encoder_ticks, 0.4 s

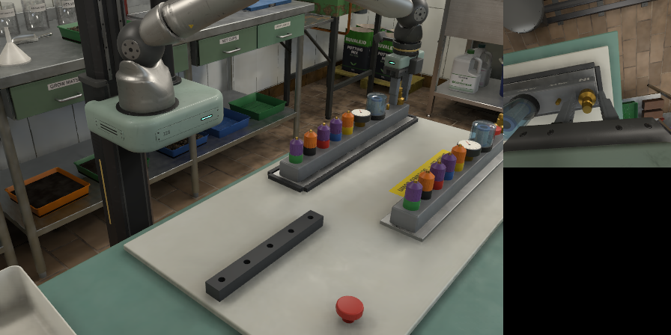R joints -26 57 35 63 -31 68 -115, 525 456 73, 0 0 -100, 9 100 0, 39. Torso joints 529. Camera 1079 -722 542, -59 65 -48, 74 68 0
1748,2698,2441,2765,1698,2826,735,39,529

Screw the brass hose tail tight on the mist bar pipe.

1789,2728,2539,2764,1606,2853,222,39,529
